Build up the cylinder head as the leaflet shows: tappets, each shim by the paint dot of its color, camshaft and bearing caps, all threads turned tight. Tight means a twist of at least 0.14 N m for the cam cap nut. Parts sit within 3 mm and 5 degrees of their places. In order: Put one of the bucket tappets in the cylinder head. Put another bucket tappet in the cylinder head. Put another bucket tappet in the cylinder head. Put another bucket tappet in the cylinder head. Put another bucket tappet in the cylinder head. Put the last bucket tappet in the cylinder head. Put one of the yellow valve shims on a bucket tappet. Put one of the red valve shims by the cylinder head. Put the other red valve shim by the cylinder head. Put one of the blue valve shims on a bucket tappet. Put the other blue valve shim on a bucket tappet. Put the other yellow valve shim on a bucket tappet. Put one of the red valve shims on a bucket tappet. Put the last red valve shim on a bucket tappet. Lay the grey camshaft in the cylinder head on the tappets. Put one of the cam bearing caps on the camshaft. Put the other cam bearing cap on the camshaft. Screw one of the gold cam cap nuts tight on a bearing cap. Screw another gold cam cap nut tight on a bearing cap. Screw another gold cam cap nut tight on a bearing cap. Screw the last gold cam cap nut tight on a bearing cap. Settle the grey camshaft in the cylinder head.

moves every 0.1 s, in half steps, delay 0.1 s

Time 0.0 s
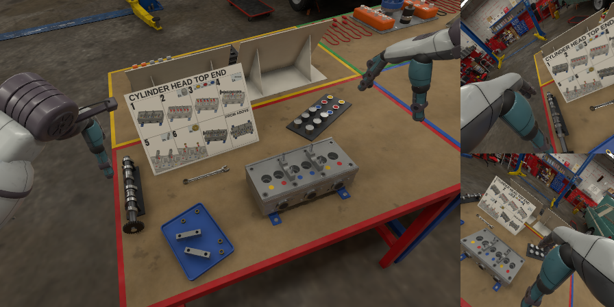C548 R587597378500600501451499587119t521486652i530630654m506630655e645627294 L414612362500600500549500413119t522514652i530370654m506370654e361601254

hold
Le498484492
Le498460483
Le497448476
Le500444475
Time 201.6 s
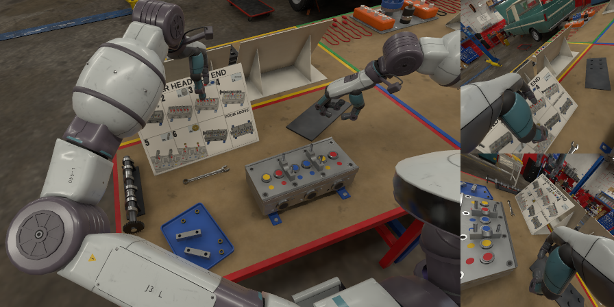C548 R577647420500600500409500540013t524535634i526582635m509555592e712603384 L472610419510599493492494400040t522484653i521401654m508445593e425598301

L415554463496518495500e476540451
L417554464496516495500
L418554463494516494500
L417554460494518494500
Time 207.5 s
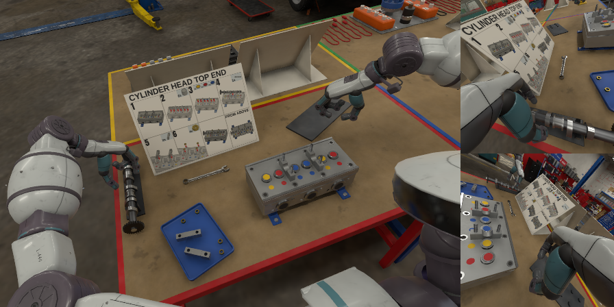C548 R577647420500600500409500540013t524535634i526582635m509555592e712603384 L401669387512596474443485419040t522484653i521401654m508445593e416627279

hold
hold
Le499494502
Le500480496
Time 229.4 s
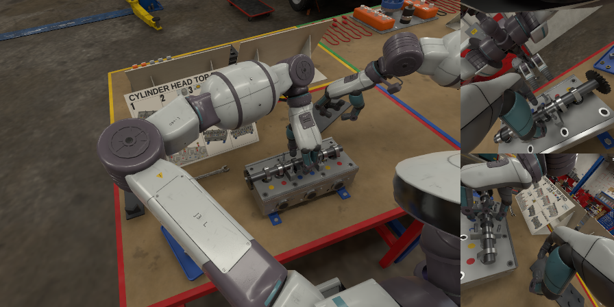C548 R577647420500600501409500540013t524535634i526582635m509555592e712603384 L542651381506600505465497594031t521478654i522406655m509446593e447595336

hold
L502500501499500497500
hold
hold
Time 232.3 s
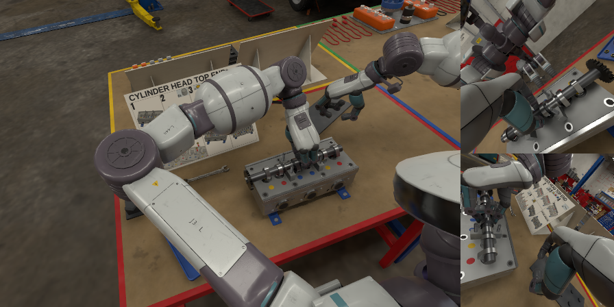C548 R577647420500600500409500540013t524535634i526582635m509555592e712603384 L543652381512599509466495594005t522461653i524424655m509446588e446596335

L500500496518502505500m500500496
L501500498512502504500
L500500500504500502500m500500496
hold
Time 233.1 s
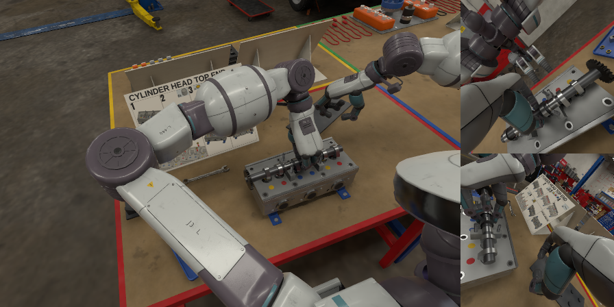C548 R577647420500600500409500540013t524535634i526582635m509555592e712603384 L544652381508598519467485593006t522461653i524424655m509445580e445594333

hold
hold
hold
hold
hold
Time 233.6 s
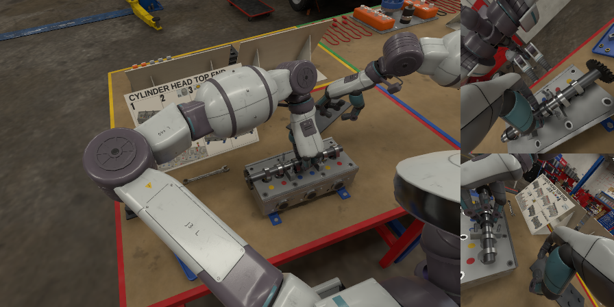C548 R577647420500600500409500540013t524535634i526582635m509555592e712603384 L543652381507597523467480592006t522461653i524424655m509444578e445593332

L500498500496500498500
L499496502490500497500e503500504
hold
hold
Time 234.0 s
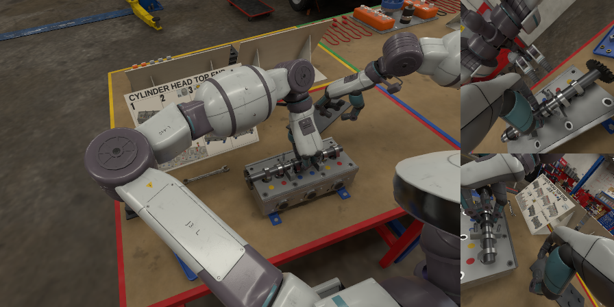C548 R577647420500600500409500540013t524535634i526582635m509555592e712603384 L543652381508598519466485593006t521461653i524424655m509444578e445593333

hold
hold
hold
R500476500 Lt501488496i502513496
R500450500 L498494499t500501500i500501500
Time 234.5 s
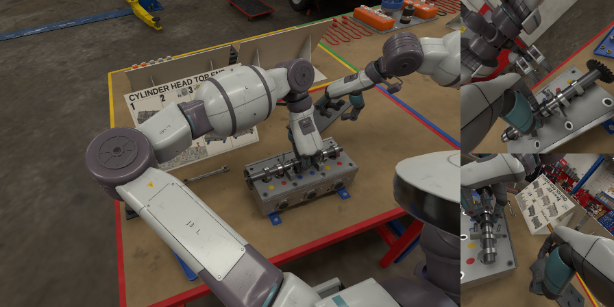C548 R577646420500600500409500540013t524535634i526582635m509555592e712603384 L543652381508598519466485593006t521461653i524424655m509444578e445593333

R498440499 L498476499i500499500
R499448497 L500458500497500501500
R500468500 L502456501488500505500t500501500i500500499e520478513
L503466504479500509500t500503500i499496500m500500502e532474524
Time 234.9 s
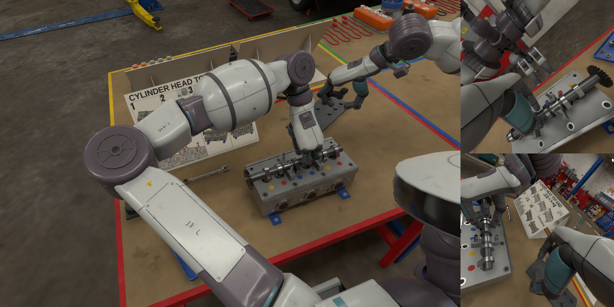C548 R577634419500600501409500540013t524535634i526582635m509555592e710600384 L543646381508598517466486593008t521462653i524424655m509444578e446592333

Re501496498 L502470508476500510500t500506500i499493500m500501509
L503472506478500511500t500507500i499492500m500501506
L501482503486498509500t500505500m500501509
L500494500m500500507
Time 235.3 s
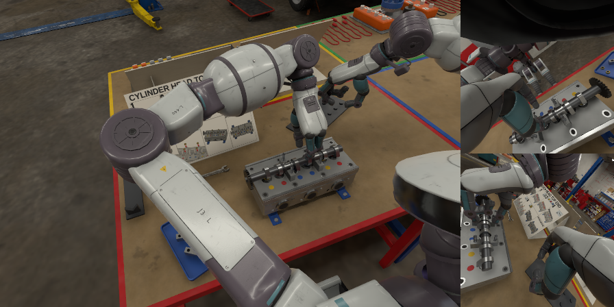C548 R577634420500600500409500540013t524535634i526582635m509555592e710599384 L544639381500600501466499594018t521469653i523415655m509446586e453587339

L500500500500500500500
L500500500
Lm500500502
hold
R502500501 L502500501
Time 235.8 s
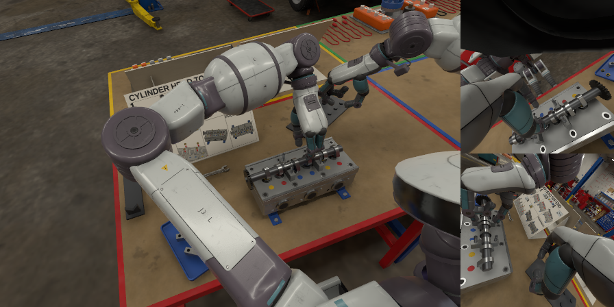C548 R577634420500600500409500540013t524535634i526582635m509555592e710599384 L543639381500600501466499594019t521469653i522414655m509446592e453587339

R504500502
hold
hold
hold
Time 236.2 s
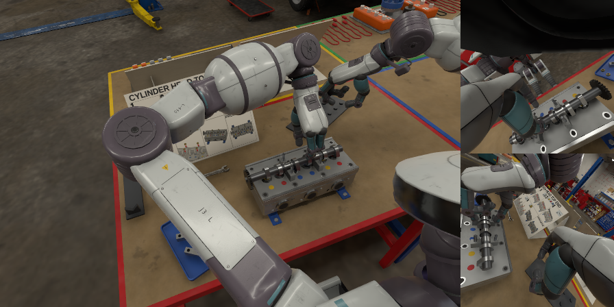C548 R577634420500600500409500540013t524535634i526582635m509555592e711599384 L544639381500600501466499594019t521469653i522414655m509446593e454587339

B499498502
B496494507
L503500499 B492488514
B489481521
B486475528
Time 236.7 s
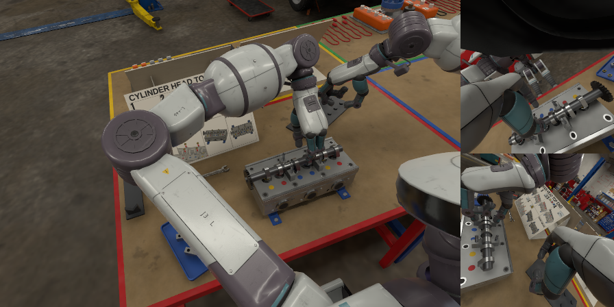C548 R576635419500600500408500538013t524535634i526582635m509555592e711599385 L543640380500600501464500593019t521469653i522414655m509446593e455587335

B483471533
L502500501 B481467537
B480465539
B480465540
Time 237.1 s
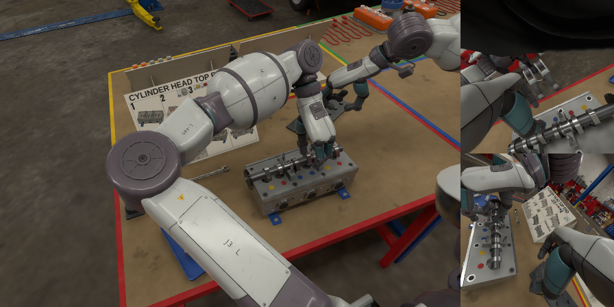C548 R575634414500600500404500529013t524535634i526582635m509555592e712599394 L546639372500600501456499590019t521469653i522414655m509446593e462587320

B481466538
B482468536
B483472532
B486477527
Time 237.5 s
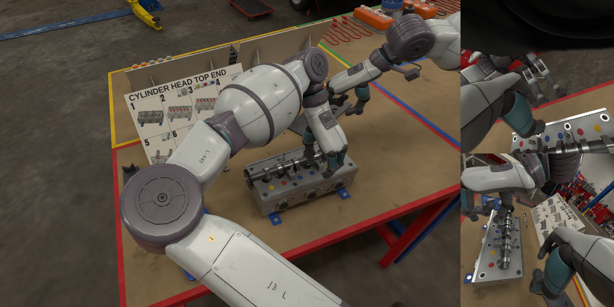C548 R574634408500600500401500517013t524535634i526582635m509555592e712599407 L551639362500600501444499583019t521469653i522414655m509446593e475587298

B490482521
B493488514
L496502503498500499500 B497495507
hold
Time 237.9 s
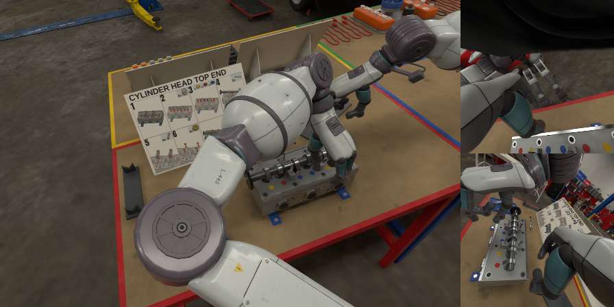C548 R574634405500600501401500511013t524535634i526582635m509555592e711599410 L553639358500600501440499580019t521469653i522414655m509446593e479587291

R496500500
hold
hold
hold
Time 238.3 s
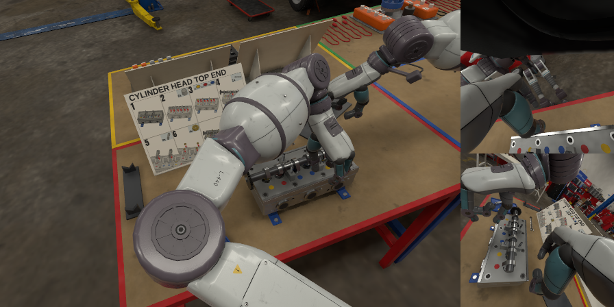C548 R572634405500600500401500511013t524535634i526582635m509555592e710599411 L552639358500600500440500580019t521469653i522414655m509446593e479587291

hold
Re504480493
Re506470489
Re504468488
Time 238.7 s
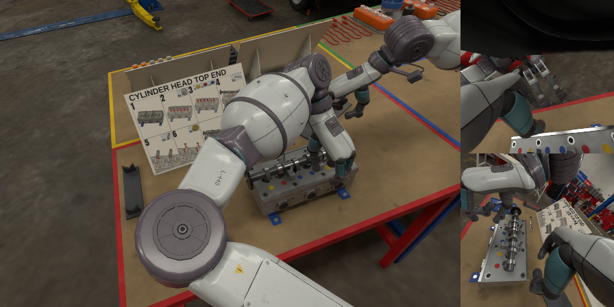C548 R573634405500600500401500511013t524535634i526582635m509555592e711596410 L552639358500600500440500580019t521469653i522414655m509446593e479587291

Re504468488
Re505466487
Re505466487
Re500466487
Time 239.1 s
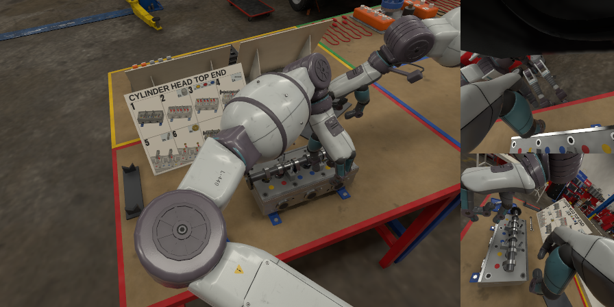C548 R573634405500600500401500511013t524535634i526582635m509555592e712591408 L552639358500600500440500580019t521469653i522414655m509446593e479587291

hold
Re501486494
hold
hold
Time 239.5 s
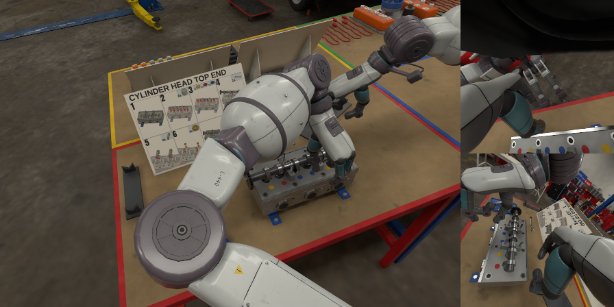C548 R573634405500600500401500511013t524535634i526582635m509555592e712585405 L552639358500600500440500580019t521469653i522414655m509446593e479587291

hold
R498480524500510500500e496514507 L490490497500492500500t500503500i499497500
R495458552500520500500e488522514 L481480492500484500500t500507500i499494500
R493442569500526500500e482524517 L473486490500474500500t500510500i499491500
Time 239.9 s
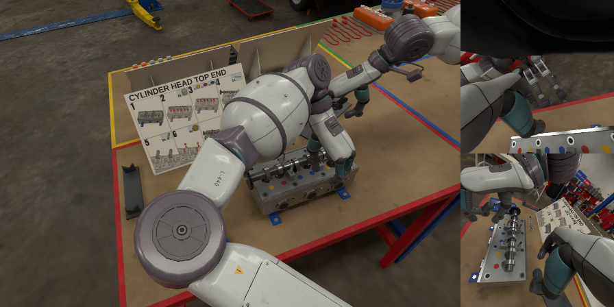C548 R573633407500600500401500514013t524535634i526582635m509555592e712586406 L552639358500600500438500578020t521470653i522414655m509446593e479587290

R491436575500528500500e473524520 L470498488500466500500t500511500i499489500
R492442570501526498500e471522521 L468506487500464500500t500511500i499489500
R492450561501524498500e469520520 L468508487500464500500t500511500i500489500
R493456551503520499500e471514516 L468510487501462498500t500512500i500489500e470532445
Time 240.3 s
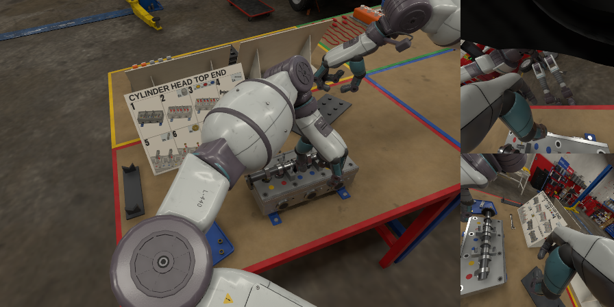C548 R571620422500600499406500533013t524535634i526582635m509555592e707591410 L546637356499600500421500562038t521482653i521402655m509446593e474586280

R495460547503518499500e474508511 L470510488501462498500t500512500i500489500e466544445
R493454555502522501500 L468510487500464500500e475530446
R493446564500526500500 L470510488500464500500e481512442
R493440567501526498500e460480506 L472510489501462498500e485506440
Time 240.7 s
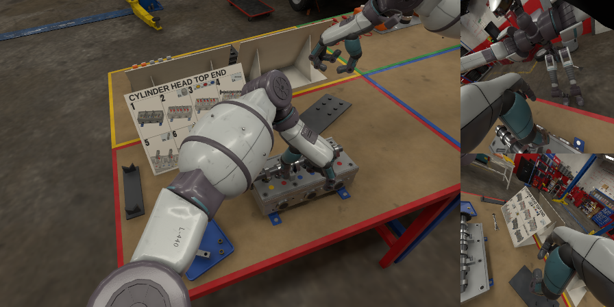C548 R570610434499600500412500548013t524535634i526582635m509555592e701593412 L539640353499600500407500537058t521496653i521388655m509446593e469592268

R493442567503526499500e454490509 L470510488501462498500e484506437
R494454558503522499500 L468512487500464500500
R492464544503516499500 L469510490500464500500
R497480523503510499500 L472512489500462500500
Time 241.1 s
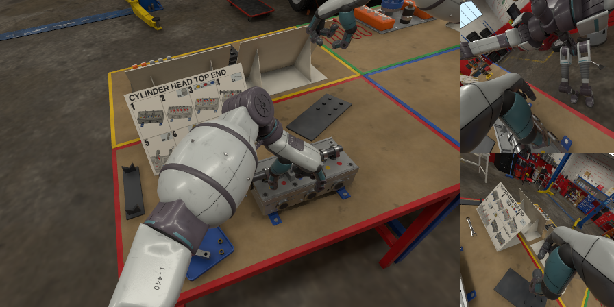C548 R568597449500600499423500564013t524535634i526582635m509555592e691588414 L531642350500600500400500506060t521497653i521388655m509446593e465595252

L471512487502462501500e493508437
L471510487503464499500e496504436
L473508488503464499500e497504437
L472510489500462500500e496516444
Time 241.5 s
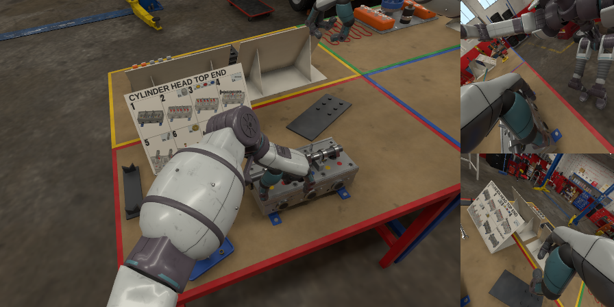C548 R568595451500600500425500567013t524535634i526582635m509555592e691588414 L525645348500600500402500478060t521497653i521388655m509446593e464596239

L470512488500462500500e494532447
L467512489500464500500e496528448
L470510488502464501500
L473510488502464501500
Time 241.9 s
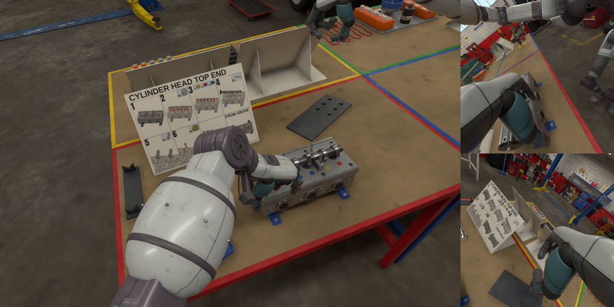C548 R568595451500600500425500567013t524535634i526582635m509555592e691588414 L518647345500600500413500451060t521497653i521388655m509446593e463601227

L473510488500464500500
L470510488500462500500
L470512488502462501500
L470512488502464501500
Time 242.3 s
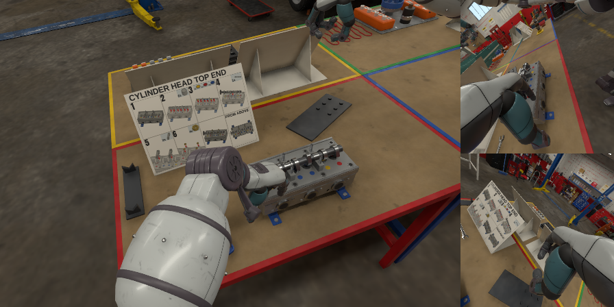C548 R568595451500600500425500567013t524535634i526582635m509555592e691588414 L513649343500600500428500431060t521497653i521388655m509446593e464603219

L470510488500464500500e505522462
L470510488500462500500
L472512489502462501500
L472512489502464501500
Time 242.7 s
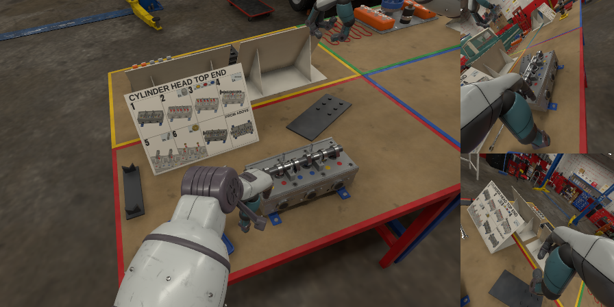C548 R568595451500600500425500567013t524535634i526582635m509555592e691588414 L506652340500600500450500413060t521497653i521388655m509446593e465607210

L470510488499464502500
L470510488499464502500
L472510489502462501500e507518474
L473512488502462501500e507518474
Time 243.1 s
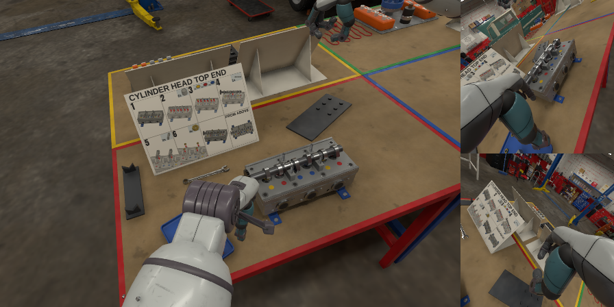C548 R568595451500600500425500567013t524535634i526582635m509555592e691588414 L500654338500600500476500403060t521497653i521388655m509446593e467610203

L471512487499464502500e505514478
L470510488499464502500e505508482
L472510489500464500500
L472510489500464500500
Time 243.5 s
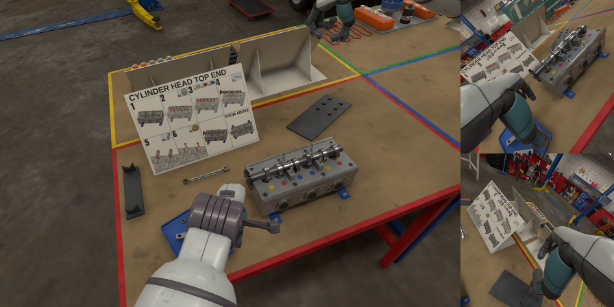C548 R568595451500600500425500567013t524535634i526582635m509555592e691588414 L493657335500600500504500400060t521497653i521388655m509446593e468613198

L470512488499462502500
L472512489501462503500
L472510489501464503500
L470510488499464502500
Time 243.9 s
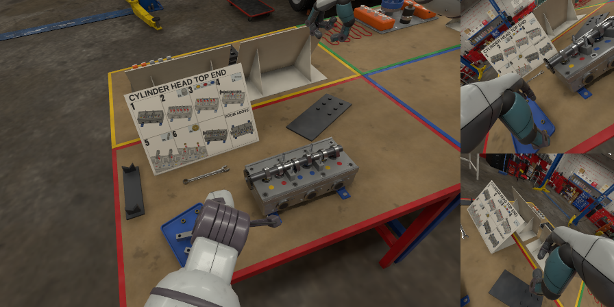C548 R568595451500600500425500567013t524535634i526582635m509555592e691588414 L486659332500600501536500407060t521497653i521388655m509446593e469615195

L470512488499462502500
L472512489499462502500
L472512489499464502500e498494508
L472512489497464501500e496490512
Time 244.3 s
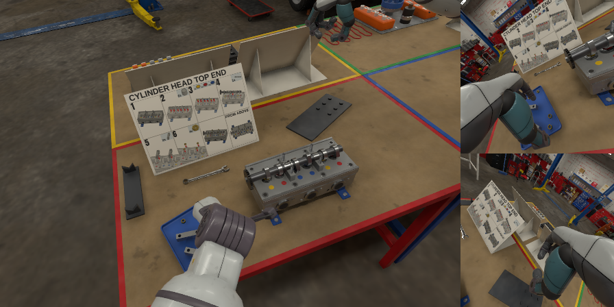C548 R568595451500600500425500567013t524535634i526582635m509555592e691588414 L480661330500600501558500419060t521497653i521388655m509446593e469615195

L472512489497464501500e495492513
L472514489499464502500
L472514489499462502500
L472514489499462502500
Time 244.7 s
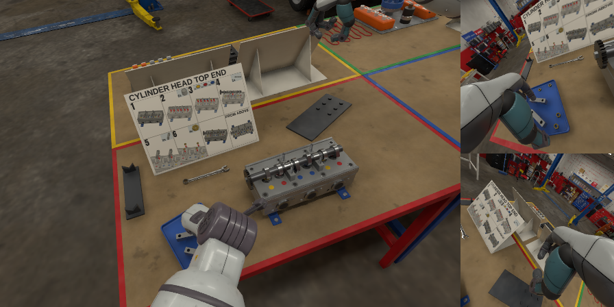C548 R568596451500600500425500567013t524535634i526582635m509555592e691588414 L474664328500600501578500438060t521497653i521388655m509446593e468614197

L473516490497464501500
L475520491497464501500
L477522492497464501500
L481530492499472502500e494496520
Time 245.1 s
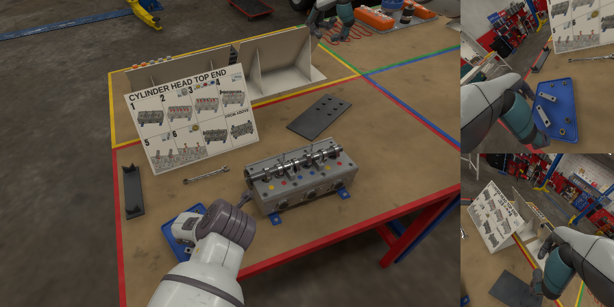C548 R568595451500600500425500567013t524535634i526582635m509555592e691588414 L468667325500600501593500462060t521497653i521388655m509446593e467614201

L488536493499484502500e497496510
L495524497e498502508
L498508499498498499500
hold
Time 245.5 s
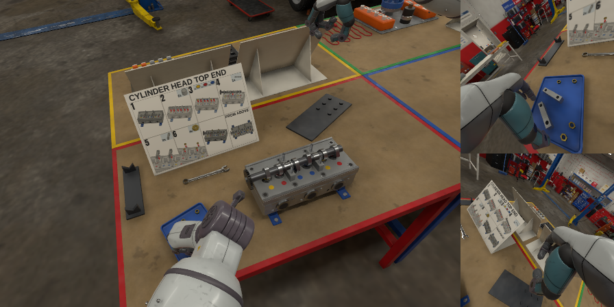C548 R568595451500600500425500567013t524535634i526582635m509555592e691588414 L465673324500600500597500476060t521497653i521388655m509446593e466614204

hold
hold
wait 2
R498500499 L497500501
hold
